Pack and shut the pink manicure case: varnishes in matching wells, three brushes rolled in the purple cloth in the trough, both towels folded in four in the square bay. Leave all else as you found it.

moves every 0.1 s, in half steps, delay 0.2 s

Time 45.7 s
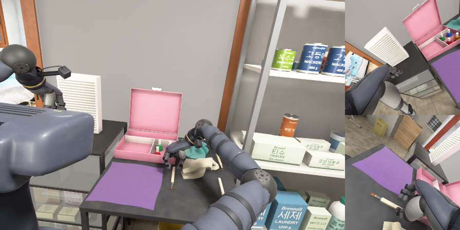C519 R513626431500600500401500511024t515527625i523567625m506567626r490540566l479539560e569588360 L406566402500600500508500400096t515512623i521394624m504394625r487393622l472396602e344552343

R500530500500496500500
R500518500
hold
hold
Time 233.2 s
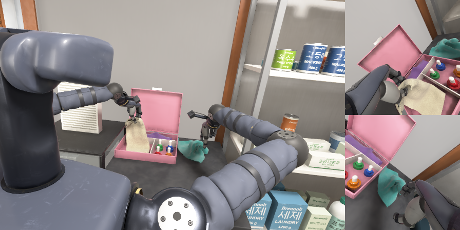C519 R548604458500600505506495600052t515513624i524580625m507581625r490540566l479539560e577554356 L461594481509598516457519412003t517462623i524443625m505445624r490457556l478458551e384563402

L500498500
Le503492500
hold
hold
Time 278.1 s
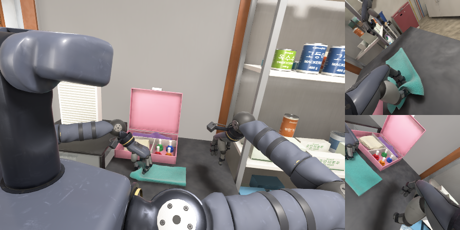C519 R556602421500600500484500599052t515513625i523581625m506580625r490540566l479539559e591567324 L478633431506600500400506506005t516462623i524443624m507442624r490458558l478459553e381588401

hold
L500496500l500499499
L504480499t502479492i498511496
L509466499m499510496
L512456499
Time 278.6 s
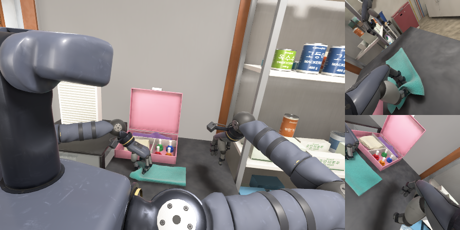C519 R556602421500600500484500599052t515513625i523581625m506580625r490540566l479539559e591567324 L478632431506600500400506506004t516462623i523443625m507443624r490457556l478458551e381587401

L513454498t502479491i498512496m499511495
L516454498
L520454498t502478491e519466506
L523452498m499512495
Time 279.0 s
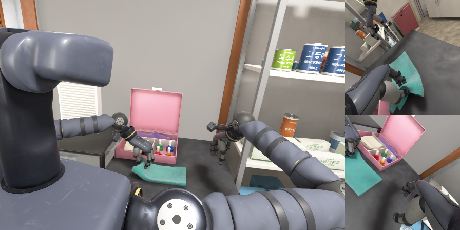C519 R556602421500600500484500599052t515513625i523581625m506580625r490540566l479539559e591567324 L481623431505600500400505507004t516462623i523443625m507443624r490457556l478458551e384582402

L523454498
L520458498i498512495
L513472498t502477490
L504488499
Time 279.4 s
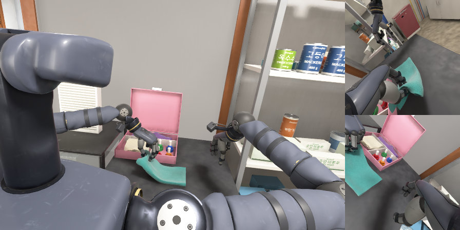C519 R556602421500600500484500599052t515513625i523581625m506580625r490540566l479539559e591567324 L486613431505600500400505507004t516463623i523444625m508444625r490457556l478458551e388576403

hold
hold
L500500500
hold
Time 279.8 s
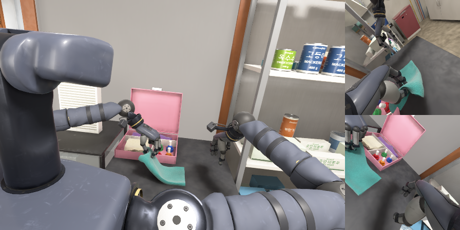C519 R556602421500600500484500599052t515513625i523581625m506580625r490540566l479539559e591567324 L487611431505600500400505507004t516463623i524444625m508444625r490457556l478458551e389575403

L509486499
L520468498
L530452498500498500500
L535446497
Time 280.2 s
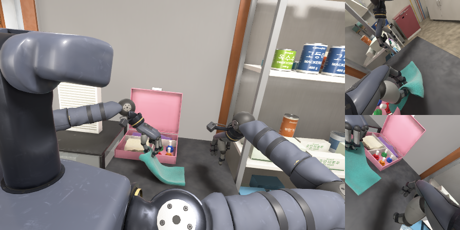C519 R556602421500600500484500599052t515513625i523581625m506580625r490540566l479539559e591567324 L489607431505600500400505506004t516463623i524444625m508444625r490457556l478458551e391573403

L535444497500498500500
L532444497500496500500
L532444497e535460495
L530444498500496500500e533454491
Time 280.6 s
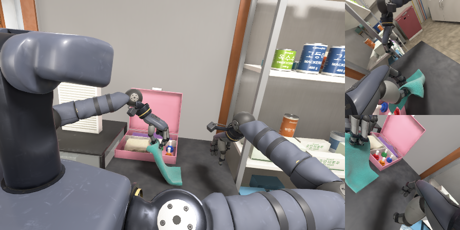C519 R556602421500600500484500599052t515513625i523581625m506580625r490540566l479539559e591567324 L496596430505600500400505504004t516463623i524444625m508444625r490457556l478458551e399567403

L522442499500490500500e523460491
L510442500500486500500
L500442503500484500500
L493444505500480500500
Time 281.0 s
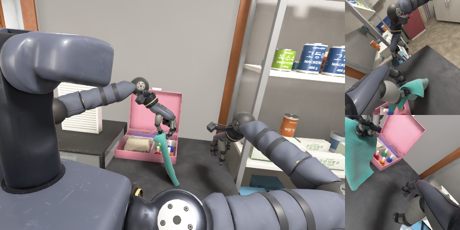C519 R556602421500600500484500599052t515513625i523581625m506580625r490540566l479539559e591567324 L501583430505600500400505498004t516463623i524444625m508443625r490457556l478458551e405558401

L487448506502478499500
L481450508502476499500
L473460514500476500500
L465470517500474500500e468472493
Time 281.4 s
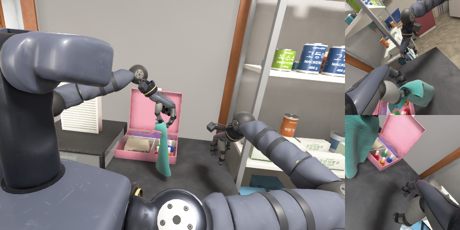C519 R556602421500600500484500599052t515513625i523581625m506580625r490540566l479539559e591567324 L499572432506600501402506482004t515463623i524444625m508443625r490457556l478458551e403551400

L458480520500474500500e458476493
L453484521502474499500e457482494
L452488522500474497500e457488494
L452488522500474497500e458486493
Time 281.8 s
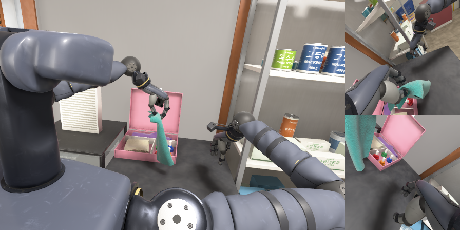C519 R556602421500600500484500599052t515513625i523581625m506580625r490540566l479539559e591567324 L490567436506600502407506463004t514462623i524444625m508443625r490457556l478458551e395546398

L452488522500474500500
L453486523500474500500
L456488524502474499500
L457490526502474499500
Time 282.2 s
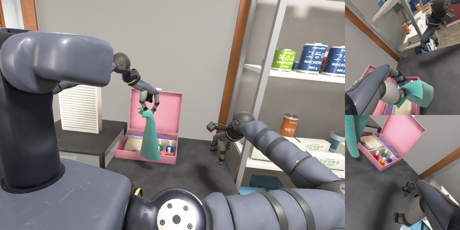C519 R556602421500600500484500599052t515513625i523581625m506580625r490540566l479539559e591567324 L480564441507600504416508446004t513462623i524445625m508443625r490457556l478458551e387543396

L461492528502474499500
L465494534502476499500
L472498537502478499500
L477498536502478499500
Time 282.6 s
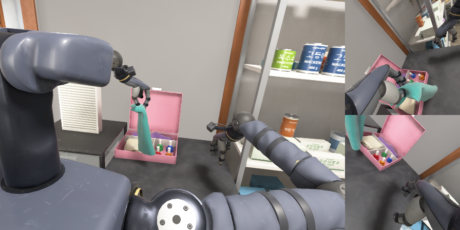C519 R556602421500600500484500599052t515513625i523581625m506580625r490540566l479539559e591567324 L471562447507600506428509431003t513462623i524445625m508443625r490457556l478458551e382542395

L478500538502478499500e501488494
L479500537503480500500m498513494
L479498537503480500500
L481500535502480499500
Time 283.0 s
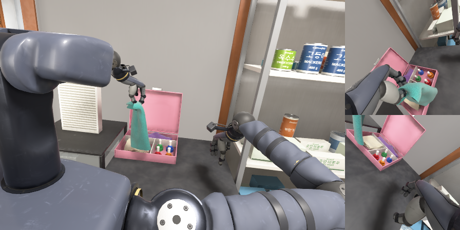C519 R556602421500600500484500599052t515513625i523581625m506580625r490540566l479539559e591567324 L466562456506599508440511420003t512462623i524445624m508443625r490457556l478458551e381540394

L484504536502482499500i497511496m497513494
L487508534502484499500t506476491
L490510531500486500500
L494512526500490500500
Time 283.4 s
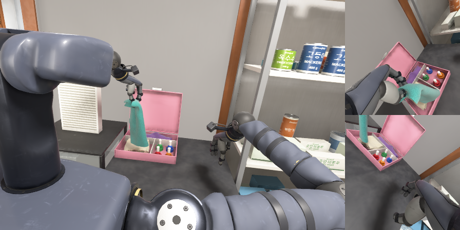C519 R556602421500600500484500599052t515513625i523581625m506580625r490540566l479539559e591567324 L463563463506599510452512413003t511462623i523446625m506443625r490457556l478458551e383540395

L497512524501492502500t507476490i498511495m499514493
L499514523503494500500
L501514522502494499500
L499514520500494500500t507476490
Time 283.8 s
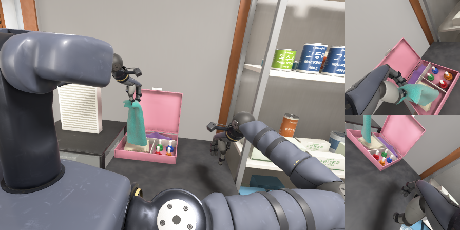C519 R556602421500600500484500599052t515513625i523581625m506580625r490540566l479539559e591567324 L462566469505599511457512410003t510462624i523446625m506443626r490457556l478458551e386542396

L499510513500496500500
L499504506
hold
hold
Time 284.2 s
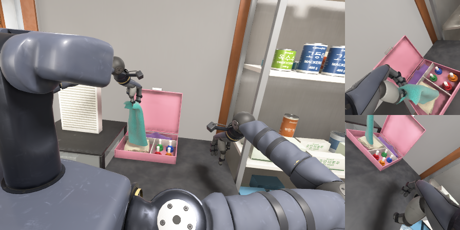C519 R556602421500600500484500599052t515513625i523581625m506580625r490540566l479539559e591567324 L462568472505599511460512409003t510462624i523446625m506443626r490457556l478458551e388543396

hold
hold
hold
hold
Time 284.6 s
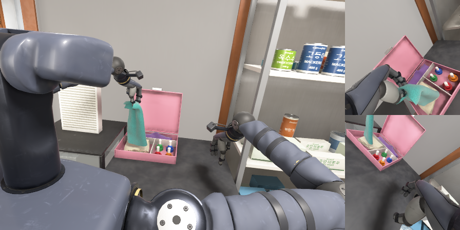C519 R556602421500600500484500599052t515513625i523581625m506580625r490540566l479539559e591567324 L462568472505599511460512409003t510462624i523446625m506443626r490457556l478458551e388543396

hold
hold
hold
hold
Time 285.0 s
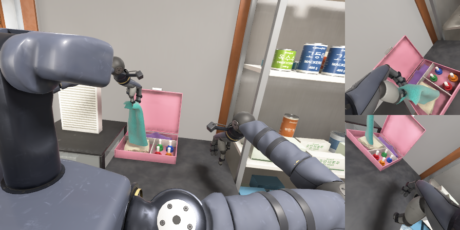C519 R556602421500600500484500599052t515513625i523581625m506580625r490540566l479539559e591567324 L462568472505599511460512409003t510462624i523446625m506443626r490457556l478458551e388543396

hold
hold
hold
hold
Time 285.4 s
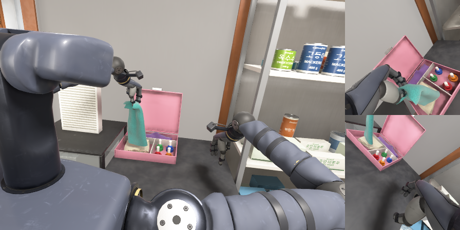C519 R556602421500600500484500599052t515513625i523581625m506580625r490540566l479539559e591567324 L462568472505599511460512409003t510462624i523446625m506443626r490457556l478458551e388543396

hold
hold
hold
hold
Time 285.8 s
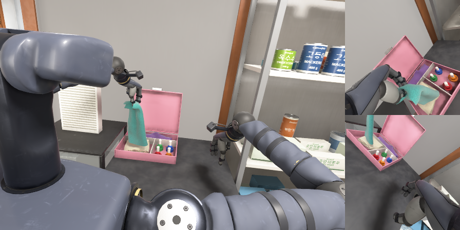C519 R556602421500600500484500599052t515513625i523581625m506580625r490540566l479539559e591567324 L462568472505599511460512409003t510462624i523446625m506443626r490457556l478458551e388543396

hold
hold
hold
hold
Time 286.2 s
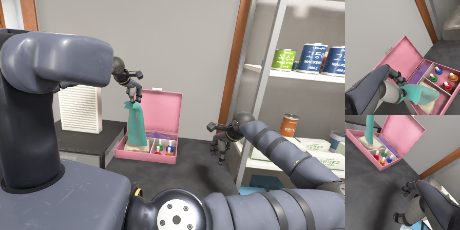C519 R556602421500600500484500599052t515513625i523581625m506580625r490540566l479539559e591567324 L462568472505599511460512409003t510462624i523446625m506443626r490457556l478458551e388543396

hold
hold
L497502492
L494506485
L491506480
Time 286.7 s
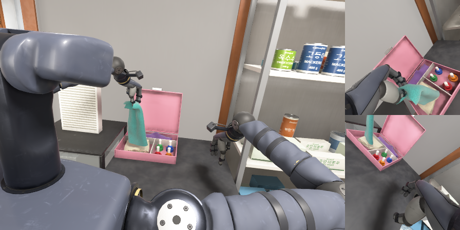C519 R556602421500600500484500599052t515513625i523581625m506580625r490540566l479539559e591567324 L462568471505599511460512409003t510462624i523446625m506443626r490457556l478458551e387543396

L492506479
L495510482e478496493
L494514487e482498495
L495518493e487504499
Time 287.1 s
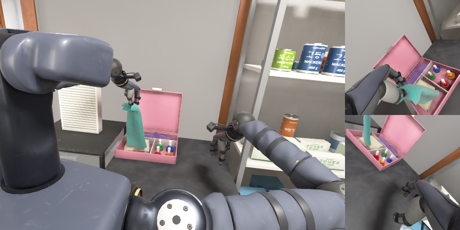C519 R556602421500600500484500599052t515513625i523581625m506580625r490540566l479539559e591567324 L460570467505599511460512409003t510462624i523446625m506443626r490457556l478458551e382543396

L498522501e493506500
L499522506502500499500e494510502
L499522506
L500520507502500499500
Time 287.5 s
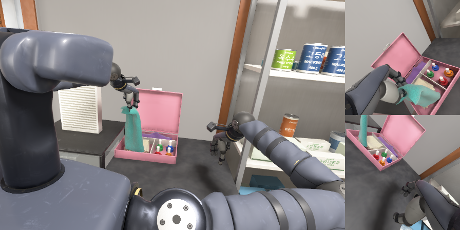C519 R556602421500600500484500599052t515513625i523581625m506580625r490540566l479539559e591567324 L460575467505599512460513409003t510462624i523446625m506443626r490457556l478458551e380544396

L500520510502500499500
L500520514502500499500
L500520517502500499500
L500520517503500498500
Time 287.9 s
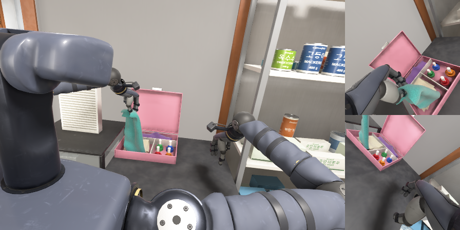C519 R556602421500600500484500599052t515513625i523581625m506580625r490540566l479539559e591567324 L460579469506599513460514409003t510462624i523446625m506443626r490457556l478458551e380547397

L499520520
L501520522504500499500
L502520520
L501520522502500499500
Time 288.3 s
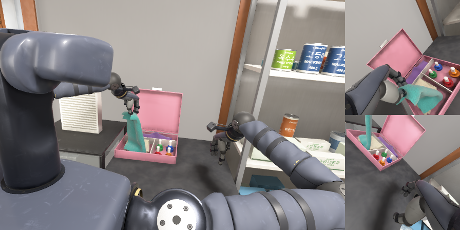C519 R556602421500600500484500599052t515513625i523581625m506580625r490540566l479539559e591567324 L460583474507599515460516410003t510462624i523446625m506442626r490457556l478458551e381550398

L499518523503500498500
L501520522
L502520520
L501512512502500499500
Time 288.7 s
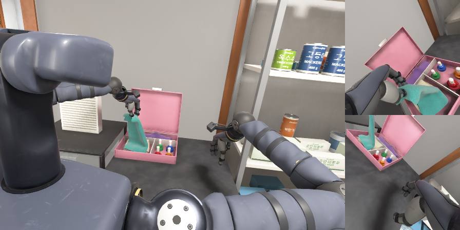C519 R556602421500600500484500599052t515513625i523581625m506580625r490540566l479539559e591567324 L460588479508598517460518410003t510462624i523446625m506442626r490457556l478458551e383553399

hold
hold
L500498500
hold
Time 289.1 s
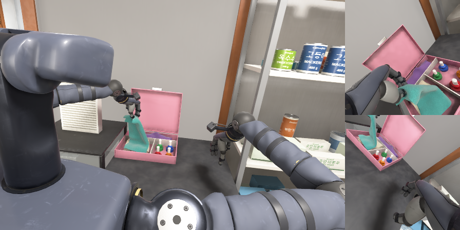C519 R556602421500600500484500599052t515513625i523581625m506580625r490540566l479539559e591567324 L460589480508598517460519410003t510462624i523446625m506442626r490457556l478458551e384554400

hold
hold
L499506508500496500500
L499514520501492502500e516502501
L500520524503490500500e520502503
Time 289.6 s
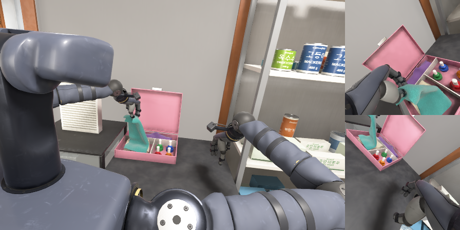C519 R556602421500600500484500599052t515513625i523581625m506580625r490540566l479539559e591567324 L460589481508598517461519410003t510462624i523446625m506442626r490457556l478458551e384555400

L500520524502488499500
L498520526502488499500
L498518526502490499500
L500518524502490499500
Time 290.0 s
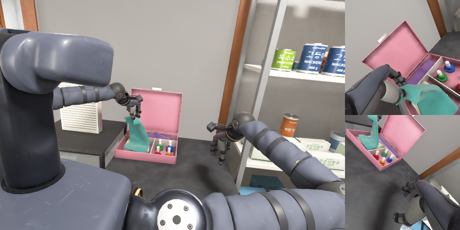C519 R556602421500600500484500599052t515513625i523581625m506580625r490540566l479539559e591567324 L460594486507598519468520407003t510462623i523446625m506442626r490457556l478458551e389556401

L501520522503488500500
L502520520503488500500
L499518520504490499500
L499518520504490499500
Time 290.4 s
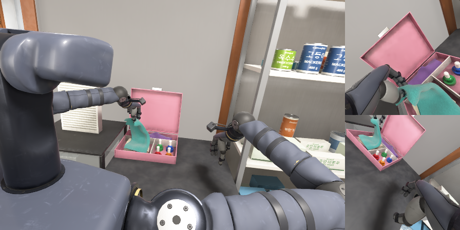C519 R556602421500600500484500599052t515513625i523581625m506580625r490540566l479539559e591567324 L460598491505598520475521405003t510462623i523446625m506442626r490457556l478458551e394559402

L498518518503488500500
L501518519502488499500
L500516517503490500500
L500510510503494500500
